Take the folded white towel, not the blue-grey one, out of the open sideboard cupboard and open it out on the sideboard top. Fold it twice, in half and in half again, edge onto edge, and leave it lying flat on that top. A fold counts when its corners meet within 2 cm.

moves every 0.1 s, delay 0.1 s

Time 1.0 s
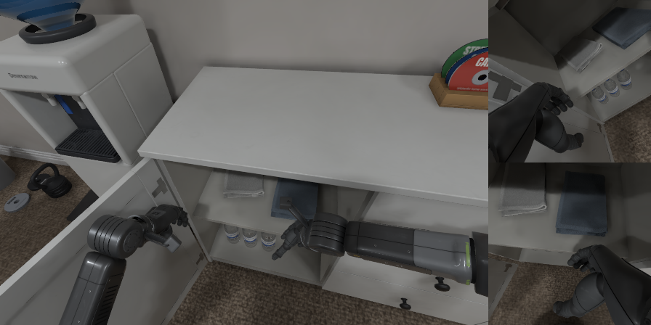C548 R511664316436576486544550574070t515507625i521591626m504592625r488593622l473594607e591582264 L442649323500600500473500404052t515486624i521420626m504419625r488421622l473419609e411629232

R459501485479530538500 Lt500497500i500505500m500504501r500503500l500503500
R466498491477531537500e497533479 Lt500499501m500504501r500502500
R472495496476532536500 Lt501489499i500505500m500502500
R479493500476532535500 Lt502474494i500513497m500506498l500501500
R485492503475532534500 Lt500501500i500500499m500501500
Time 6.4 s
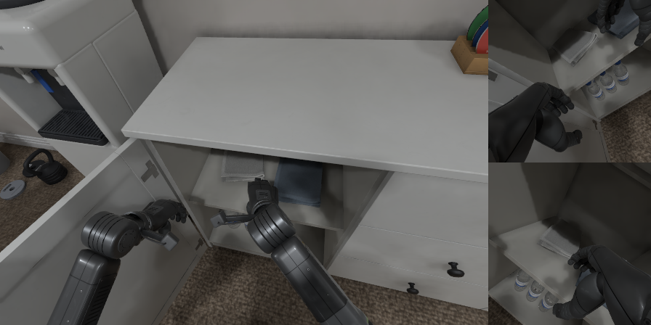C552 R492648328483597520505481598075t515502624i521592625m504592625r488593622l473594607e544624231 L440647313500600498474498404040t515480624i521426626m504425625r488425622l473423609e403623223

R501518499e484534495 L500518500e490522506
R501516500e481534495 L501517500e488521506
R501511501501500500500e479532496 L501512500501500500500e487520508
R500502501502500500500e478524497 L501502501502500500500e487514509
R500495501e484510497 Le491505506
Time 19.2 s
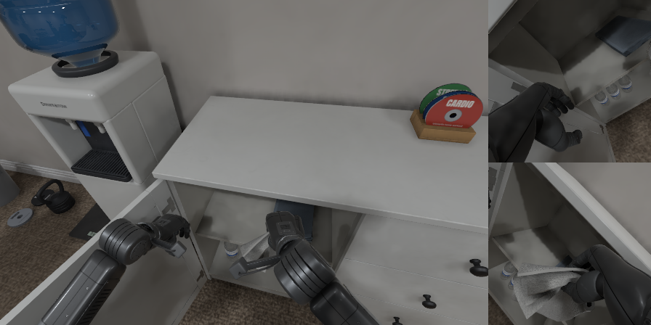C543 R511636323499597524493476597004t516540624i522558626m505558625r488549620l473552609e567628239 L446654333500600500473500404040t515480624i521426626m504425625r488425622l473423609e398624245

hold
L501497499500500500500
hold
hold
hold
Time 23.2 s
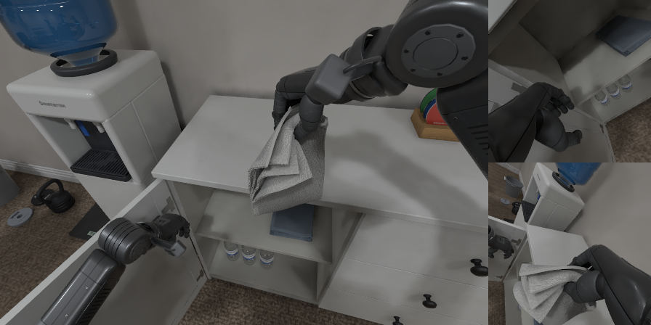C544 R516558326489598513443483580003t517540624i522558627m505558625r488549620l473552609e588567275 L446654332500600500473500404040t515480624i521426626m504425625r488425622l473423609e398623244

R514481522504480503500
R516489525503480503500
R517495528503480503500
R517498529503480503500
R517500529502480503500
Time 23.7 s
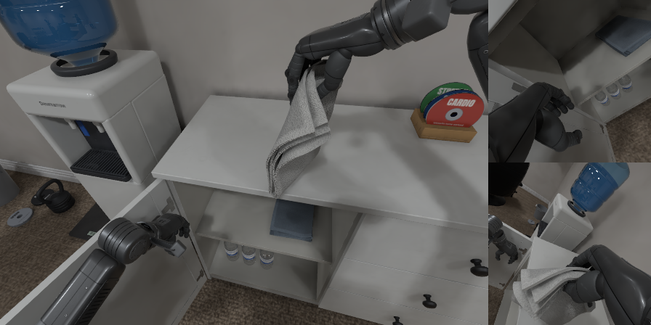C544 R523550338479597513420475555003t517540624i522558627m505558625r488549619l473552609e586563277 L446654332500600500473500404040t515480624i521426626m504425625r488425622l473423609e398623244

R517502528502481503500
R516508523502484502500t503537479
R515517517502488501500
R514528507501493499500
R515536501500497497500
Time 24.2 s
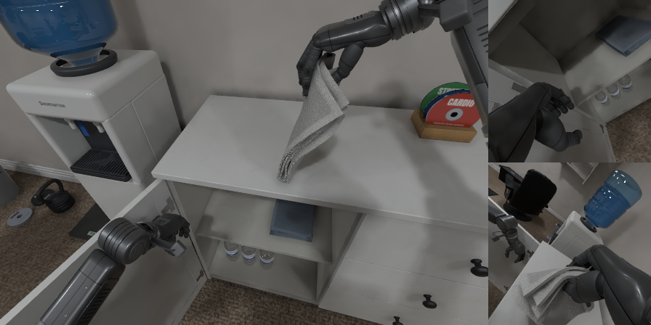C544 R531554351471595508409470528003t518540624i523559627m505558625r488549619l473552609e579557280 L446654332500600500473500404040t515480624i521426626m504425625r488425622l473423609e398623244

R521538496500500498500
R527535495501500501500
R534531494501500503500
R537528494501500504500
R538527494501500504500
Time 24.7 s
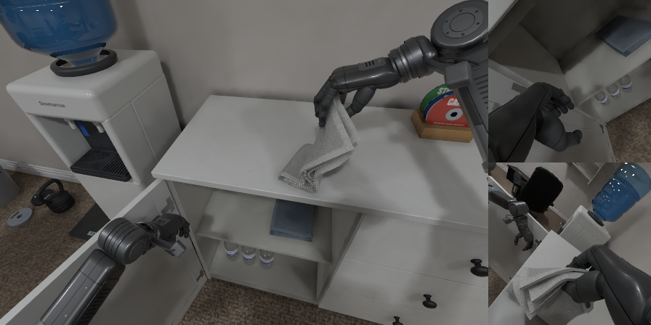C544 R542572350471595508408470526003t518540624i523559627m505557625r488549619l473552609e585569276 L446654332500600500473500404040t515480624i521426626m504425625r488425622l473423609e398623244

R537527493501499504500
R536526493501499504500
R535526494501500504500
R534526494501500504500
R533525494501500504500
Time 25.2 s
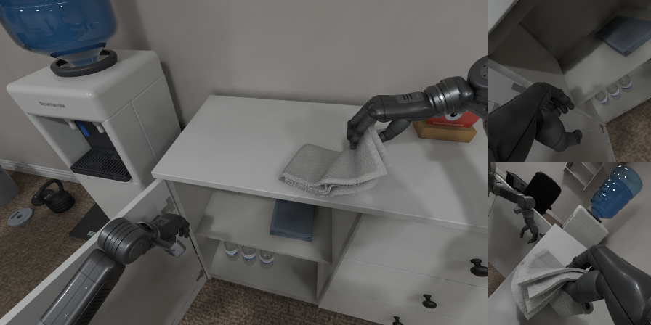C544 R560586347464593510411463525003t518540624i523559627m505558625r488549619l473552609e593578269 L445654332500600500473500404040t515480624i521426626m504425625r488425622l473423609e398623244

R533524494501500504500
R531524495501500504500
R525520496
R519515496
R512509496
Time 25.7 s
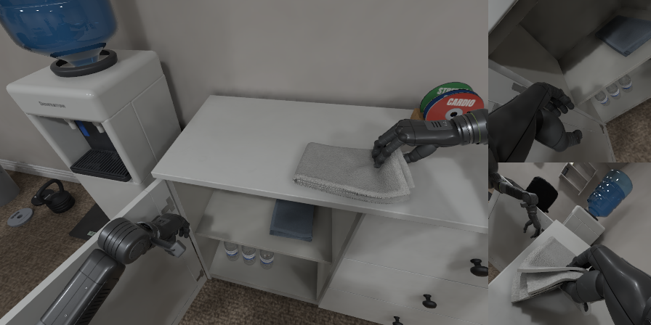C544 R576599345458590511413456525003t518541624i523559627m505558625r488549620l473552609e597581266 L445654332500600500473500404040t515480624i521426626m504425625r488425622l473423609e398623244

R507505497500500500500
hold
R501500499
hold
hold
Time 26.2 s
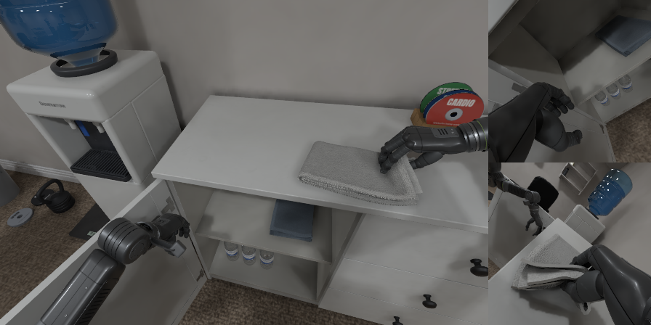C544 R579602344458590511414456524003t518541624i523559627m505558625r488549620l473552609e598581265 L445654332500600500473500404040t515480624i521426626m504425625r488425622l473423609e398623244

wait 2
Rt503536479i497474488
R500499499500500498500t501524488i497483493m500496497r499506501l498506501
R499498499499500496500t498498499i499502498m499509500r499513502l498513502
R499498499499500494500t498478501i500516499m500517500r499524502l499523500
R499497500499500493500t498475501i500517499m500516501l501519499
R499497500499500493500t499476500i500515499m500512500r500513500l501512499e503493501
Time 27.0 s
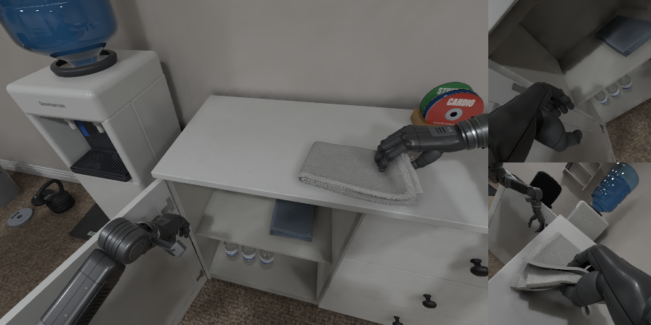C544 R579602344463593510411462525024t516530624i521568626m504570625r487567622l471570610e598581265 L445654332500600500473500404040t515480624i521426626m504425625r488425622l473423609e398623244

R499497499498500493500t500491500i500505500m500504500r500506500l501506499
R499498499498500493500t500499500
R499497499498500493500t500503500i500498500
R499496499498500493500
R504496497498500493500
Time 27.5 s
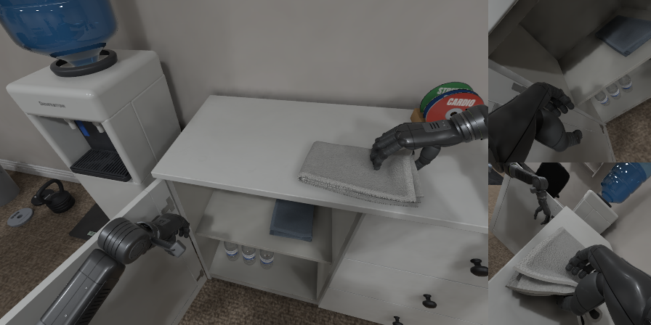C544 R579601344474596507407473526046t515516624i521577626m504577625r487577622l473579609e598578266 L445653332500600500473500404040t515480624i521426626m504425625r488425622l473423609e398623244

R509496496499500494500
R514495495499500495500
R517495495499500495500
R519495494499500496500
R519494493499500495500
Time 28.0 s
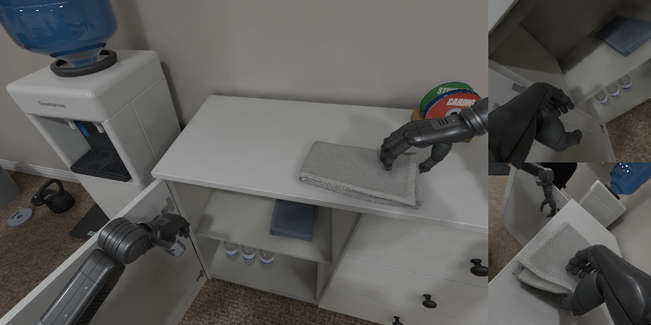C544 R586600343485599504405485527044t515517624i521576625m504577625r487577622l473579609e600575266 L445653332500600500473500404040t515480624i521426626m504425625r488425622l473423609e398623244

R517491491499500494500
R514488488498500494500
R511484486498500494500
R508482485498500493500
R505485487499500494500
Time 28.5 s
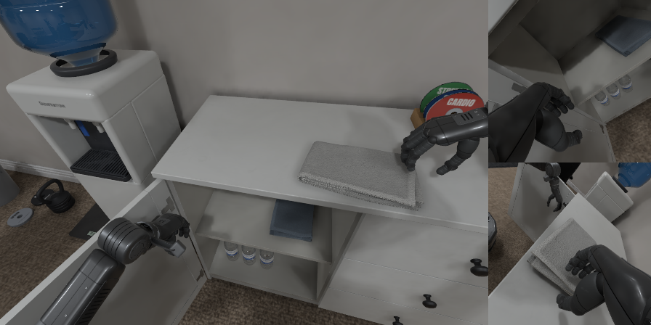C544 R593594337495600501404495527044t515517624i521576625m504577625r487577622l473579609e604571264 L445653332500600500473500404040t515480624i521426626m504425625r488425622l473423609e398623244

R503490490499500496500
R501495495
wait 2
R500499499
hold
R497501499i500499500m500499500r500496500l500496500
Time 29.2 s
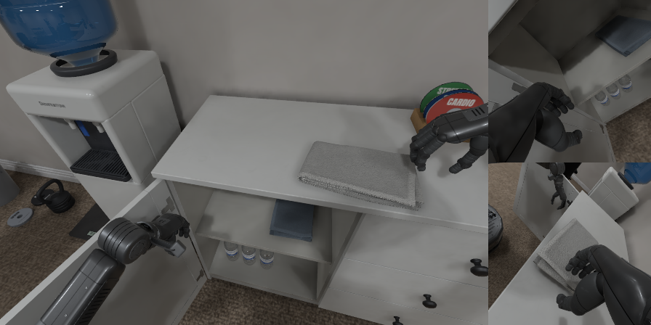C544 R595591334500600500404500527044t515517624i521576625m504577625r487577622l473579609e606570262 L445653332500600500473500404040t515480624i521426626m504425625r488425622l473423609e398623244

R492505499500502499500t501510499i500495500m500497500
R485510498500503499500t500502500i500498500m500498500r500498500
R479515498499505498500t500507500i500497500m500498500r500499500
R480518498499504498500t501519496i500489498m500493499
R487517498500503499500t500503500i500498500m500498500
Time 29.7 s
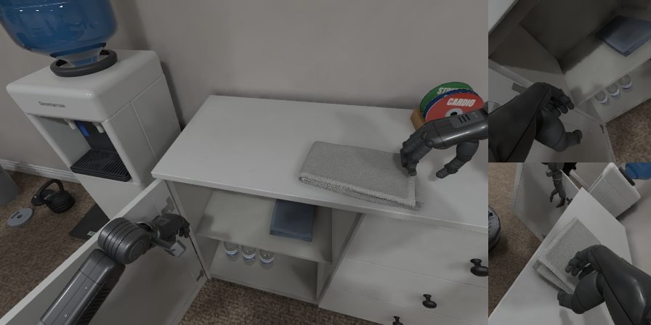C544 R591594334501600500405501530037t516522624i521573625m504574625r487573622l473575609e606575260 L445653332500600500473500404040t515480624i521426626m504425625r488425622l473423609e398623244

R494513499t499494501i500502501
R498508499t499488502i500506501
R500505501500499500500
R502502503500497500500
R503500506500495499500i500502500m500501500
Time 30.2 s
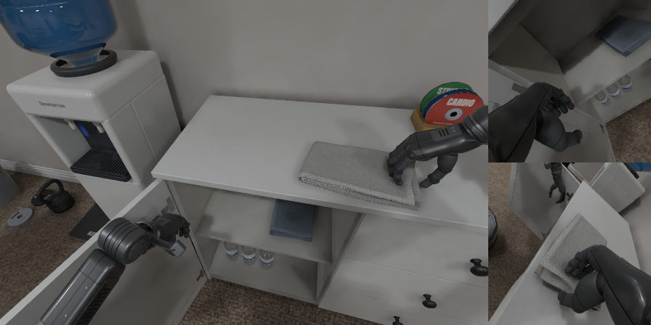C544 R586601334503600499406503533034t515522624i521571625m504571625r487573622l473575609e606580259 L445653332500600500473500404040t515480624i521426626m504425625r488425622l473423609e398623245

R504500508500495499500
R504500509500494500500m500501500
R504500509500494500500m500501501r501500500
R504500508500495500500i500502501
R503500505500496499500
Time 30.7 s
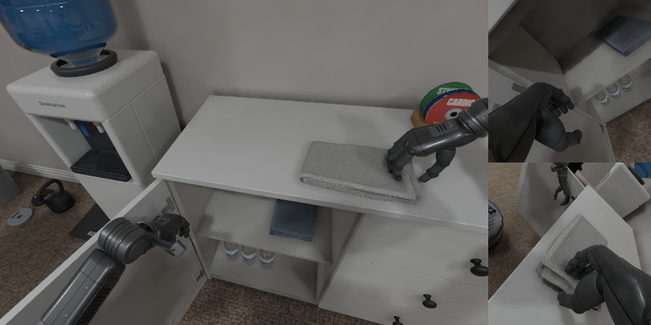C544 R588602338503600499403503524036t515521624i521572625m504572625r487573622l473575609e602575264 L445654332500600500473500404040t515480624i521426626m504425625r488425622l473423609e398623245

R502500503
R501500501
R501500500500500500500i501500500
Rm499501500r499500499
hold
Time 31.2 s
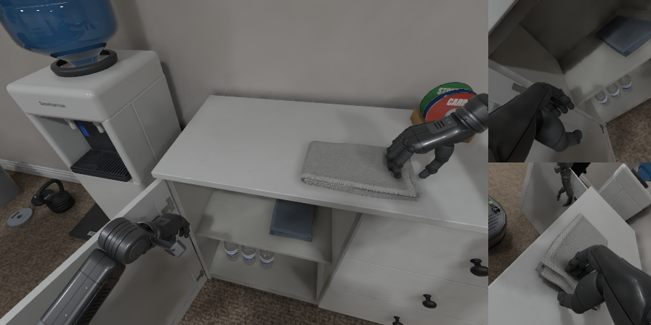C544 R589601340503600499402503520037t515521624i521573626m504573626r488573622l473575609e600572267 L445654332500600500473500404040t515480624i521426626m504425625r488425622l473423609e398623245

Rt500503500i500496500m500497500r499497500l500497500
R499500499t500505500i500494500m500495500r500496501l500494500
R498500499i500494500m500495500
R498500499t500504500i500493500m500495500r500495500l500495500
R498500500t500504500i500493500m500495500r500494500l500495500
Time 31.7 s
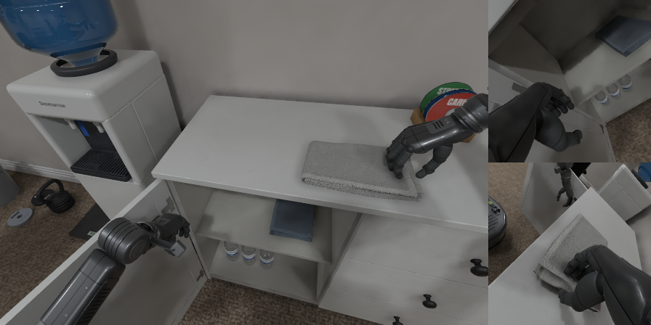C544 R588601340503600499402503520027t515526624i521567626m504568625r487569622l473570609e600572267 L445654332500600500473500404040t515480624i521426626m504425625r488425622l473423609e398623244

R498500500t500504500i500493499m500495500r500494500l500495500
R498500499t500504500i500493499m500495500r500494500l500495500
R498500499t500504500i500493499m500495500r500494500l500496500
R498500499t500504500m500495500r500494500l500496500
R498500499t500504500i500495500m500496500r500494500l500496500
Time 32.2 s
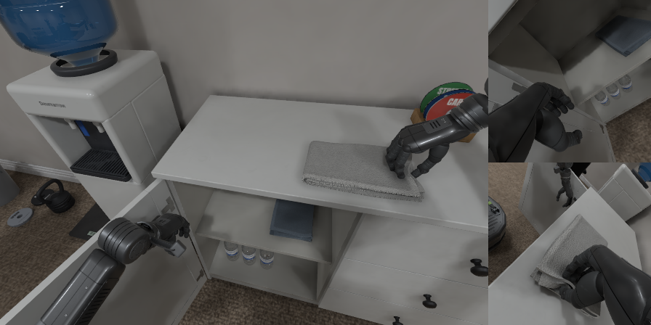C544 R587601341503600499402503520014t515531624i521559625m504560625r487561622l473563609e599573267 L445654332500600500473500404040t515480624i521426626m504425625r488425622l473423609e398623244

R497500499t500505500i500496500m500496500r500494499l500496500
R497500499t500505500i500495500m500496500r500494499l500496500
R497500500t500506500i500494500m500496500r500494500l500496500
R497500500t500507499i500494499m500495500r500495500l500496500
R497500499t500503499i499494498m500495500r500495500l500496500
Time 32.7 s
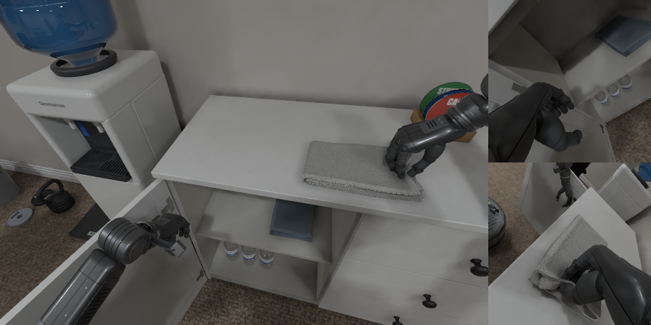C544 R585601341503600499402503520005t515533626i522553626m504554625r487551622l473556609e599573267 L445653332500600500473500404040t515480624i521426626m504425625r488425622l473423609e398623244

Ri499496499m500495500l500496500
Ri499498500m500494500l500495500
Rt502521494i499492497m500496498
Rt504536486i498484493m501493495
Rt506547476i498478489m501490493
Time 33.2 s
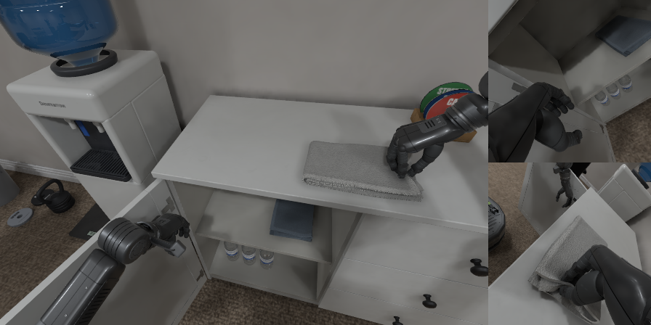C544 R585601341503600499402503520002t515532626i521549625m504550626r487547622l473550609e599573267 L445654332500600500473500404040t515480624i521426626m504425625r488425622l473423609e398623245

Rt506547476m501488493
hold
Ri497477488
Rt506545475i497475487m502487493
hold
hold
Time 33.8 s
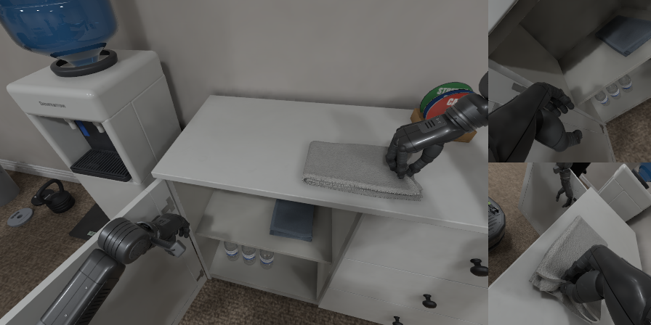C544 R585601341503600499402503520001t515535625i521551626m503551626r487547622l473549609e599573267 L445654332500600500473500404040t515480624i521426626m504425625r488425622l473423609e398623245

Rt506545475
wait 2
R498494499
R496487500
R493476500
R492469500
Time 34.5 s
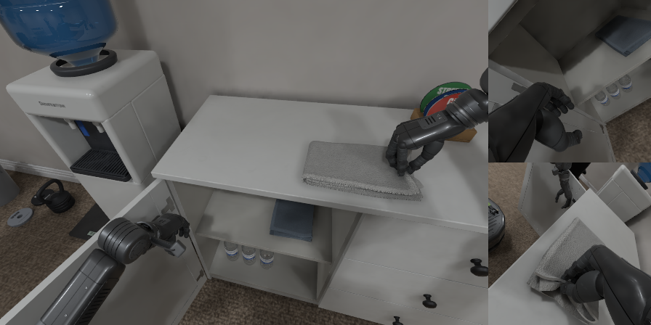C544 R584598341503600499402503520000t515536625i522551626m501550626r487547622l473549609e598572268 L445653332500600500473500404040t515480624i521426626m504425625r488425622l473423609e398623244

R493470500
R495479500
R497489500
hold
hold
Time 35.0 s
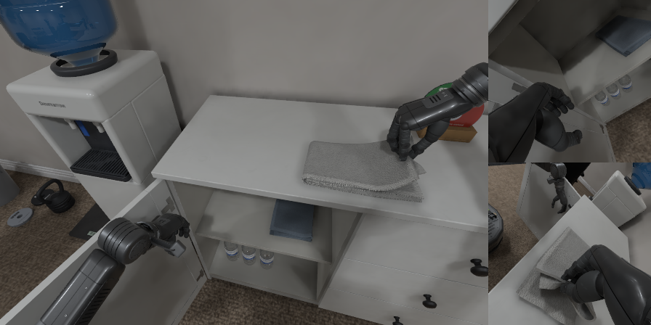C544 R581588342503600499402503520000t515536625i522551626m501550626r487547622l473549609e597566270 L445653332500600500473500404040t515480624i521426626m504425625r488425622l473423609e398623244

hold
hold
hold
R500499498
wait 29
R495494500501500500500
R489488501502501500500e500495501
R479477504503503501500
R472469506504505502500
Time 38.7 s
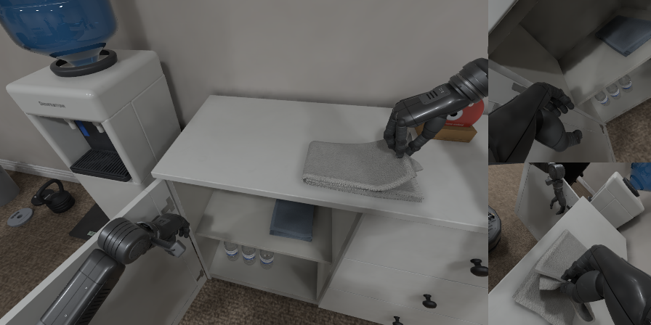C544 R578585342503600501402503521000t515536625i522551626m501550626r487547622l473549609e597566270 L445653332500600500473500404040t515480624i521426626m504425625r488425622l473423609e398623244

R465464508505505502500
R463463509505505502500
R460466510505504502500
R458470510506504502500
R455475511506503501500
